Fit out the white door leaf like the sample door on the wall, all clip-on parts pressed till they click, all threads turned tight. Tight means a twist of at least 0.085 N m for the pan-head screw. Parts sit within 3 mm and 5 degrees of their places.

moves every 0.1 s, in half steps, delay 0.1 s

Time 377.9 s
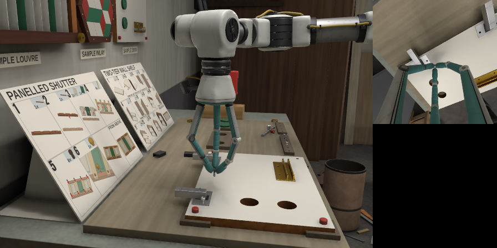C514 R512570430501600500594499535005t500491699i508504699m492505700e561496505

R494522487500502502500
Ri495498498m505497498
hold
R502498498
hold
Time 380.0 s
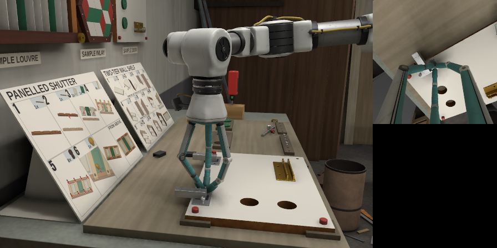C514 R508578427500600500594500535005t500492699i508505699m492505699e560500500

hold
Rt500501500i498499499m503498499
Rt500501500i499500500m501500500
Rt500499500i501500500m499501500
Rt500498500i501501500m498501500
Rt500497500i502501500m498501500
Rt500497500i502501500m498501500
Rm498501500
Rt500498500
R502494498i501500500
R502490498
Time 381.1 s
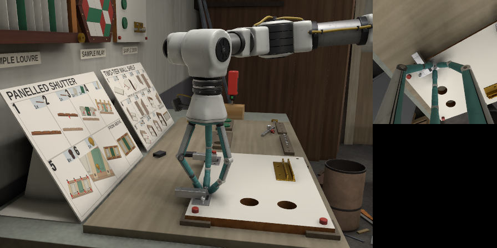C514 R508579427500600500594500535014t500487699i511507699m488507700e560500500

R504484499
R505480497
R506480497
hold
hold
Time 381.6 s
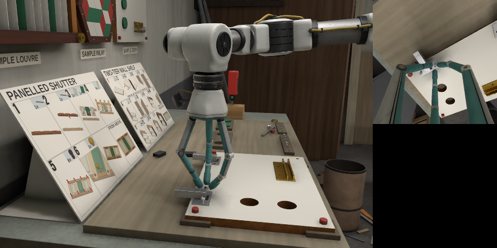C514 R508576427500600500594500535014t500487699i512507699m488507700e560499500

hold
hold
R509478509500504500500t500501500i498499500m503498499
R519460523500510500500t500506498i492495497m509495497
R538452550500518500500t500502499i497498499m504498499
R558460575500522500500t500499501i502501501m498501501
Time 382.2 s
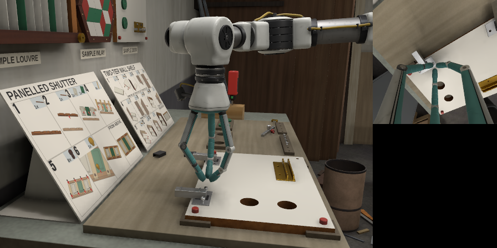C514 R510572429500600500595500531004t500490698i507504698m494504698e560498502

R572476593500526500500e538486608
R577486601500528500500
R581494604500528500500
R581498604500528498500
R581498604500528498500
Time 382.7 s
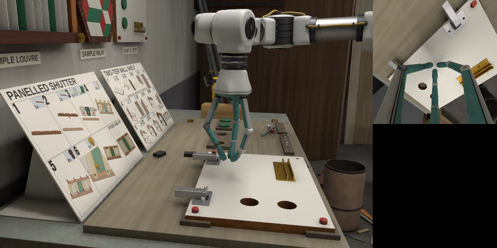C514 R525568450499600500599501512011t500487700i511506699m490506699e569495524

R579498604500528498500
R579496604500526498500
R581498604500526498500
R581498602500528498500
R581498602502528498500
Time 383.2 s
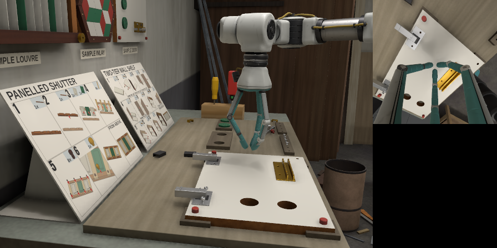C514 R541568472499600499600501492011t500488700i511506699m490506699e585494547

R579496602502528498500
R579496604502528498500
R579498604500528498500
R581498604500528498500
R579498602500526500500
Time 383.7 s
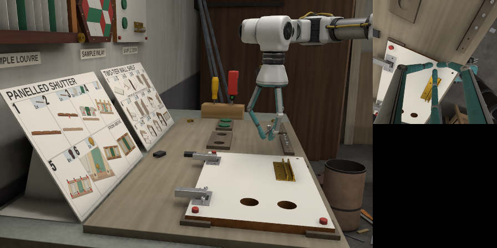C514 R558568495500600500596500471011t500488700i511506699m490506699e609492565

R579498602500526500500
R579502602500526500500e646484536
R577508599500528498500e646488528
R567522586500526498500e625492517
R553536570500522498500
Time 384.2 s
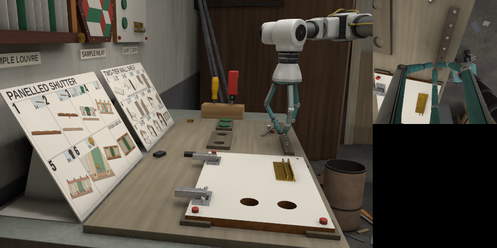C514 R575569517500600500588500452011t500488700i511506699m490506699e640489574

R536544543502516500500
R521540523502512500500
R509526507
hold
hold
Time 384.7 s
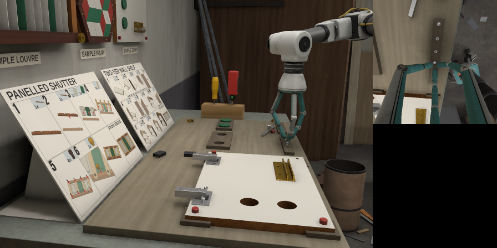C514 R581577525500600500583500444011t500488700i511506699m490506699e652487575

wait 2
R502500500
R502504502
R501508504
R501510504
R501510504
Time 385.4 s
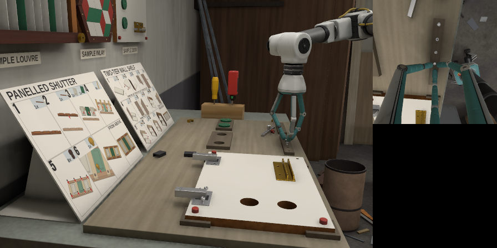C514 R581578526500600500582500443011t500488700i511506699m490506699e652487575

R500510502
R500512500
R500512498
R502510498
hold
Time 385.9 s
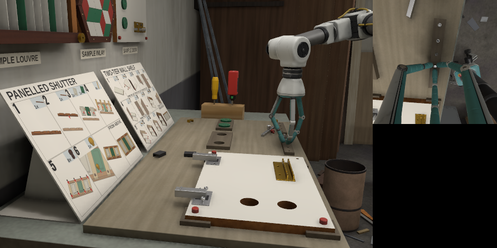C514 R580581527500600500582500443011t500488700i511506699m490506699e652487575

hold
R502498498
hold
Rm499501500
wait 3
Rt500504500i497498500m503498500
Rt500505500i496498500m504497500
Rt500506500i496498500
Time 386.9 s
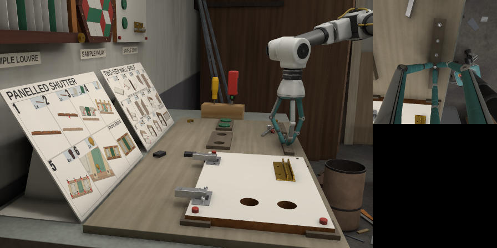C514 R580582527500600500582500443011t500488700i510506699m489506699e652487575

Rt500501500i499500500m501500500
Rt500504498i495497498m505497498
Rt500503498
hold
R500498498
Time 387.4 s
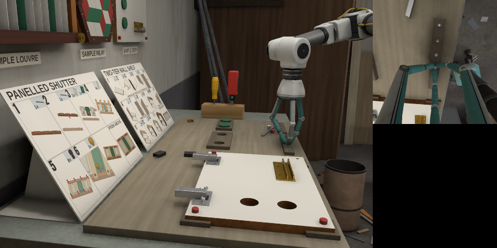C514 R581582527500600500582500443005t500492699i508505700m492505700e652487575

Rm504498498
Ri496498498
hold
hold
R502490498
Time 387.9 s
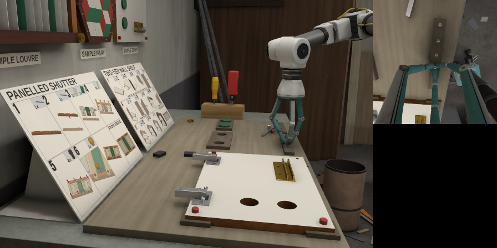C514 R580582527500600500582500443005t500492699i508505699m492505699e652487575

R502480498
R501466496
R497456494
R480444481500502500500
R462438465500504500500
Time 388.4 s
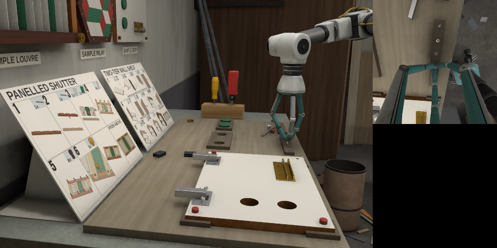C514 R580578527500600500582500443005t500492699i508505699m492505699e652486575

R435448443
R415464426500504500500
R405480414500504498500
R401492412500504500500
R403496412500504500500
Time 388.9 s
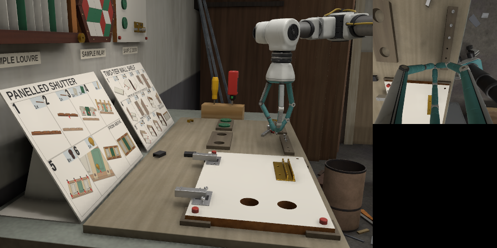C514 R566568515500600500581500441005t500492699i508505699m492505699e633489573

R403498412500504502500
R403496412500504502500
R401498412500504502500e385510438
R401496412500504502500
R403496414500504502500
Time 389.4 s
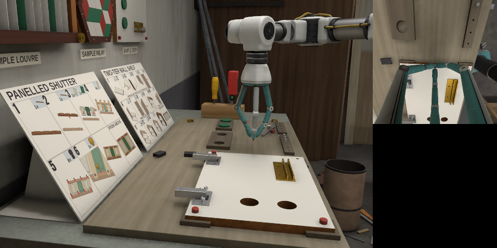C514 R547568498501600500579500439005t500492699i508505699m492505699e604493562

R405500414500504502500
R406504417500504502500
R416512424502504502500
R428522434502504502500
R452530455
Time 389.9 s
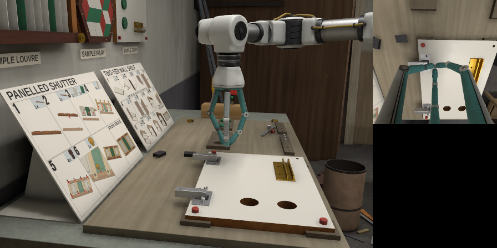C514 R525569480501600500577499437005t500492699i508505699m492505699e583495544

R473532474500502502500
R491522489
R499510496
Ri495497499m505499499
hold
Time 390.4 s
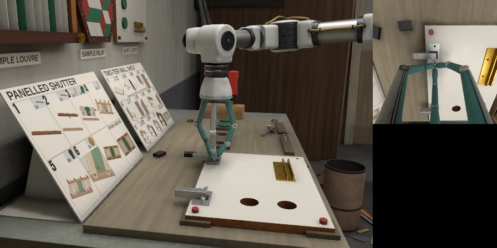C514 R516575473500600500576500435005t500492699i508505699m492505699e577497537

hold
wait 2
R504496499
hold
Ri494498497m504497498
hold
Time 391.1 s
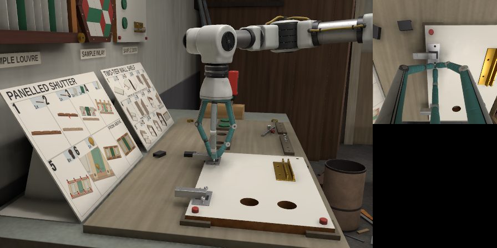C514 R516575473500600500576500435005t500492699i508504700m492506699e577498538

hold
R504498501
R506502503
R506504503
R504508503
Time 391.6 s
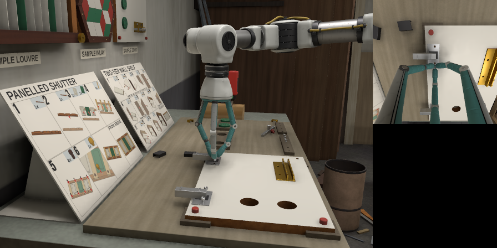C514 R517575473500600500576500435005t500492699i508505699m492505699e578498538

R504506501
R502506498
R502504498i496498499
R502504498
hold
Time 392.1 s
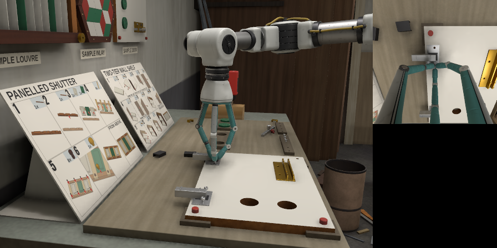C514 R517577473500600500576500435005t500492699i508505699m492505699e578498538

R502504498
R502504500
R502506500
R502496498
hold
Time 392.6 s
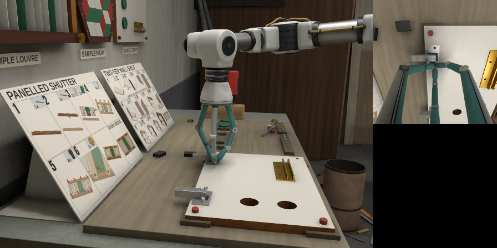C514 R517578473500600500576500435005t500492699i508505699m492505699e578499538

hold
Rm502498499
hold
hold
R504492499
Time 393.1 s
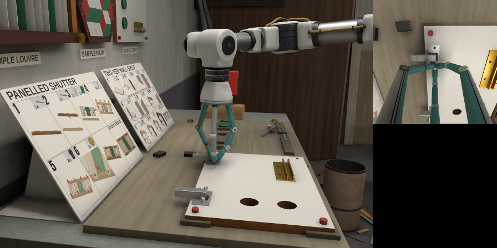C514 R517577473500600500576500435002t500493699i506504699m493504698e578498538

R504486499i498498499
R503482496
R503484494
R501488494
hold
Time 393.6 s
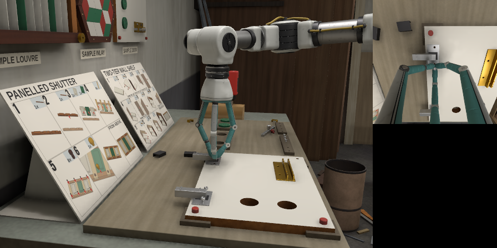C514 R517575473500600500576500435002t500493699i506503699m493504698e578498538

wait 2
R504498499
R504500501
R504504503
R502506502
R502508500
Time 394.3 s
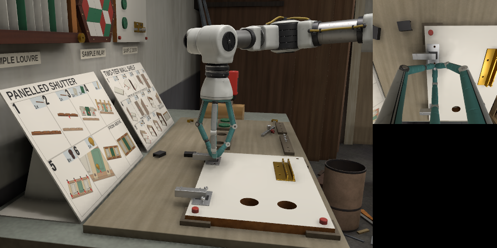C514 R517575473500600500576500435002t500493699i506503699m493504698e578498538

R502506498
R502506498
R502504498
hold
R504502499
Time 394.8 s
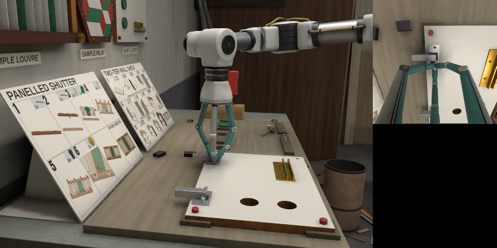C514 R517577473500600500576500435002t500493699i506503699m493504698e578498538

R504502499
R504504499
R502502498
hold
hold
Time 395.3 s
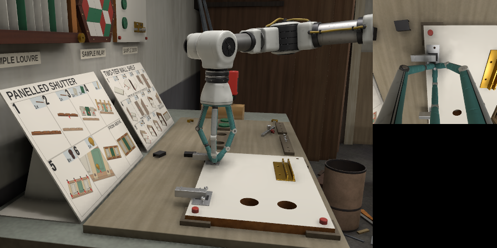C514 R517578473500600500576500435002t500493699i506503699m493504698e578499538

hold
Rt500501500i499500500m501500500
Rt500499500i500500501m500500501
Ri501500500m499500500
Rt500498500i502501500m498501500
Rt500498500i502501499m498501499
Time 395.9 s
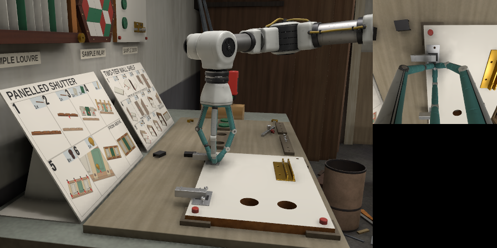C514 R517578473500600500576500435003t500492699i507504699m493504699e578499538

Rt500496500i504502500m497502500
Rt500496500i503502500
Ri503502501m498501501
R502494498
R502490498t500499501
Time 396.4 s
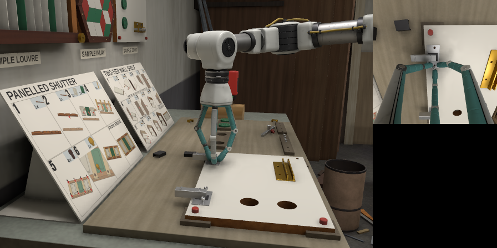C514 R517578473500600500576500435013t500487699i511506699m489506699e578499538

R503484496m499500500
R503480496
R503482494
R503488496
hold
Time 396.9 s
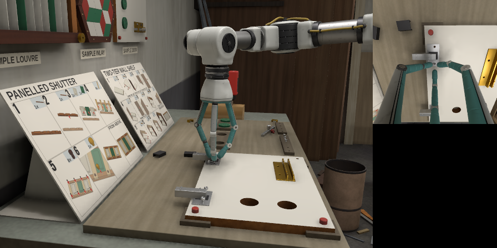C514 R517576473500600500576500435015t500486700i512507700m488507699e578498538

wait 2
Rt500505500i496498500m495503500
hold
Rm496503500
hold
Rt500501500
